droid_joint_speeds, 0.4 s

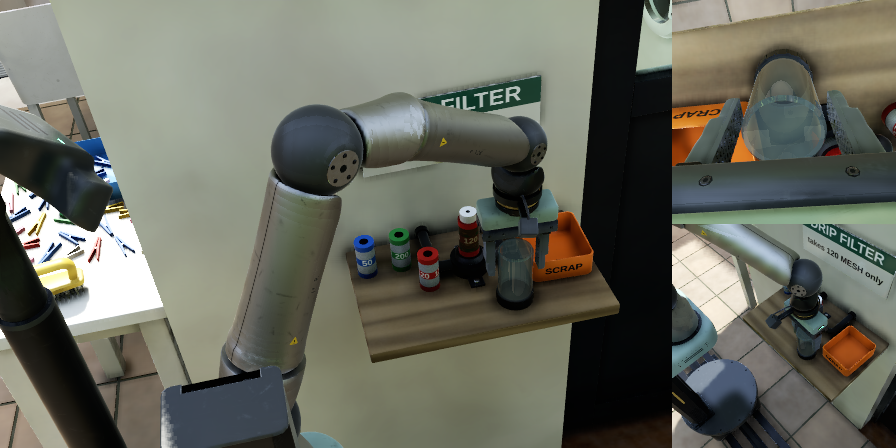R joints 66 18 5 104 -1 58 -57, 264 -423 76, 0 0 -100, 7 100 0, 66. Torso joints 420. Camera -626 -105 952, 77 -5 -63, -16 -98 -13

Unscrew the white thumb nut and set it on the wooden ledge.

[-0.04, -0.14, -0.03, -0.25, 0.03, 0.39, 0.16, 0.58, 0.000]
